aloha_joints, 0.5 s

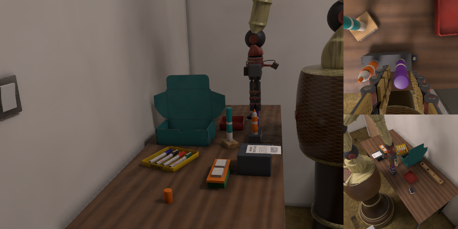R joints 11 0 51 117 -1 12 -6, 358 -63 155, 0 0 -100, -6 -100 0, 35. Torso joints 366. Base. Camera 354 1453 531, 23 -94 -26, -97 -22 -7
[0.190, 0.007, 0.888, 2.034, -0.016, 0.207, -0.112, 0.27, 0.366, 0.000, 0.000, 0.000]

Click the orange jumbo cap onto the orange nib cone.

[0.178, -0.057, 0.843, 2.076, -0.001, 0.266, -0.115, 0.38, 0.366, 0.000, 0.000, 0.000]
